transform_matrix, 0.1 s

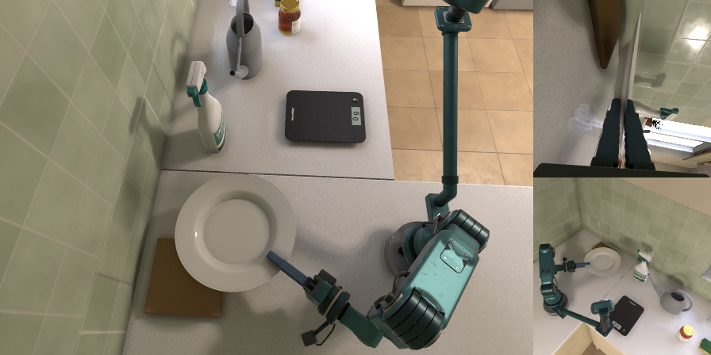R 332 34 70, 81 -57 -15, 13 -7 99, 5. Camera 316 175 793, 5 -42 -91, -100 -6 -3
matrix: 0.573 0.129 0.809 0.332 0.819 -0.071 -0.569 0.034 -0.016 0.989 -0.147 0.070; gripper: 0.005

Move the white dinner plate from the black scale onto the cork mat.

matrix: 0.415 0.127 0.901 0.364 0.909 -0.036 -0.414 0.069 -0.020 0.991 -0.130 0.068; gripper: 0.000
